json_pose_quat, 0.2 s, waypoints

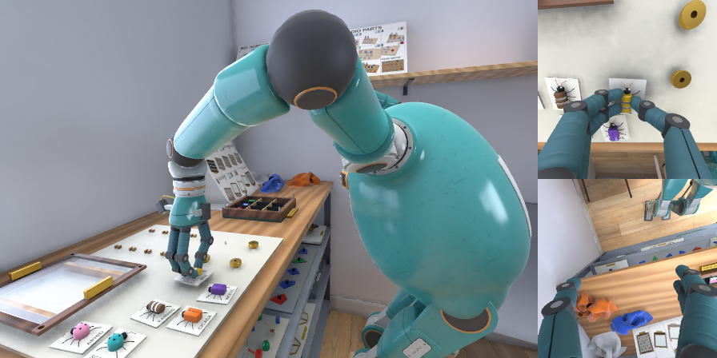R 291 -358 245, 0 0 -100, 0 100 0, 126, tips 0 -75 146, 12 74 147, -12 74 147. L 347 481 39, 1 4 -100, 10 -99 -4, 9, tips 0 12 145, 12 -14 146, -12 -14 146. Base. Camera -43 822 299, 51 -84 -17, -86 -52 -3
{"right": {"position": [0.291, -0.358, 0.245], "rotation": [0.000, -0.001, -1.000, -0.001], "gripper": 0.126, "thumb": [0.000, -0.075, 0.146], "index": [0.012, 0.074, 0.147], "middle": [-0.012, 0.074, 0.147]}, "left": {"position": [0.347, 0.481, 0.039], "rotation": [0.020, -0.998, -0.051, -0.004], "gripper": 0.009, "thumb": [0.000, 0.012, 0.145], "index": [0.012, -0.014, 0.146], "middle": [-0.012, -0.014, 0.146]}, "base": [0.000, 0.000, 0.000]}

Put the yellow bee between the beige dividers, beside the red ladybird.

{"left": {"position": [0.347, 0.481, 0.053], "gripper": 0.000, "thumb": [0.000, 0.004, 0.142], "index": [0.012, -0.009, 0.145], "middle": [-0.012, -0.009, 0.144]}}
